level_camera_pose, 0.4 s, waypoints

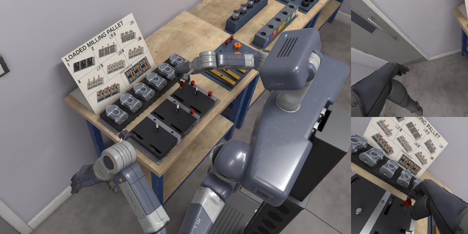R 65 1110 1002, 0 100 0, -73 0 68, 6, tips 15 32 124, 16 61 125, 7 45 63, -11 42 56, -22 42 51. L -211 943 413, 7 99 -13, 97 -10 -24, 96, tips 15 12 123, 21 -106 124, 4 -106 125, -13 -107 122, -28 -104 102. Base. Camera 1215, 3 81 59, 100 -3 0
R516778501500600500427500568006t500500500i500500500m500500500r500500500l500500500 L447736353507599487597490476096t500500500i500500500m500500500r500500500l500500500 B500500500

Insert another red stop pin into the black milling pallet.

R508783489500600500423500564000t501513496i502488496l501499500
